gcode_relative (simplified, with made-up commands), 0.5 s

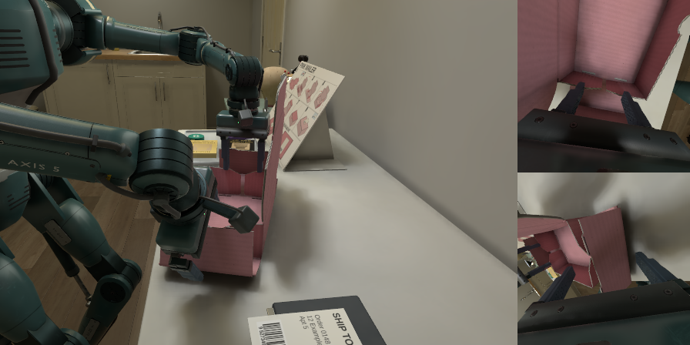R 522 -197 877, 1 60 -80, -1 -80 -60, 110. L 524 95 882, 1 0 -100, -100 -1 -1, 67. Base. Camera 667 -641 1179, -13 91 -39, 99 16 3

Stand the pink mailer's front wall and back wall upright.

T1 G91 G1 X1.1 Y1.6 Z-4.8
T2 G91 G1 X0.0 Y0.0 Z0.0 A0.0 B0.0 C0.0 S67.8
